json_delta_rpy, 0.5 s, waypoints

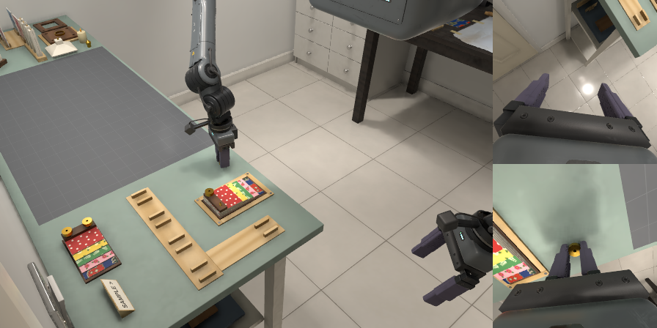R 205 -317 17, 0 -1 -100, -26 -97 1, 22. L 199 347 173, 36 -32 -88, -69 -73 -1, 94. Base. Camera 730 524 830, -45 -62 -64, -80 60 -2

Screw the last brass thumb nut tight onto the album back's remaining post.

{"right": {"position": {"x": 2.0, "y": 2.7, "z": 52.1}, "rotation": {"roll": 0.0, "pitch": -0.1, "yaw": 2.0}, "grip": 0.15}, "left": {"position": {"x": -0.2, "y": 0.3, "z": 0.1}}, "base": {"forward": 0.0, "left": -0.2, "turn_left": 0.0}}
